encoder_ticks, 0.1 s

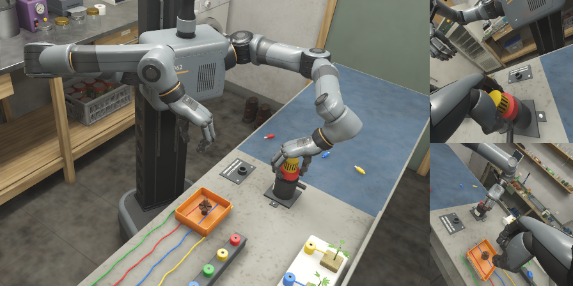R joints 85 100 -56 126 116 -64 6, 495 -201 234, 0 0 -100, 71 70 0, 26, tips 17 26 124, 25 68 125, 6 68 124, -15 69 121. L joints 90 46 -71 70 133 -91 -82, 589 77 105, 0 -1 -100, 59 81 0, 51, tips 17 -11 124, 27 -80 125, 6 -79 125, -15 -72 121. Torso joints 550. Base. Camera 1234 -653 887, -65 46 -60, 51 86 10
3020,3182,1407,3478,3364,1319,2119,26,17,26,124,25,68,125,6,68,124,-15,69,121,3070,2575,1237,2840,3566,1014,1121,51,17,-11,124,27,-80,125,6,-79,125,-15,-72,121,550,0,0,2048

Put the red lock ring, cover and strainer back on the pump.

3021,3181,1407,3479,3363,1319,2121,26,17,26,124,25,68,125,6,68,124,-14,69,121,3090,2500,1229,2741,3560,893,963,36,18,-25,123,26,-70,123,6,-72,123,-15,-72,121,551,0,0,2048
